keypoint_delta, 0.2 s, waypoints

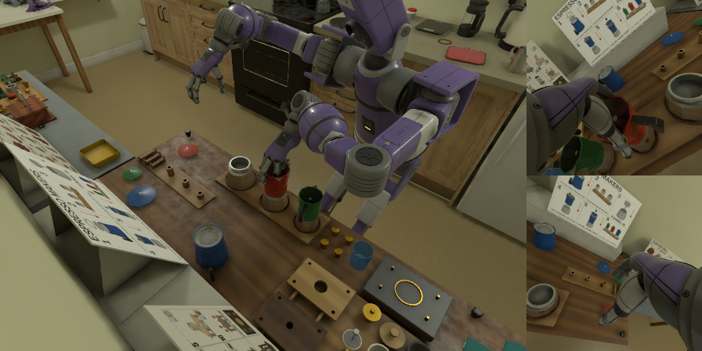R -178 529 926, 0 100 0, -81 0 -59, 83, tips 15 -3 125, 24 96 125, 6 96 125, -10 40 66. L 36 673 713, -1 100 -4, 71 3 70, 96, tips 15 13 122, 24 -100 126, 6 -101 125, -10 -40 66. Base. Camera 832, 0 70 72, 100 0 0

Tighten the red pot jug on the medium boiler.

R500500500503500502496500497t500500500i500500500m500500500r500500499 L500501500496500497502500502t500498501i500505500m500505500r500500500 B500500500
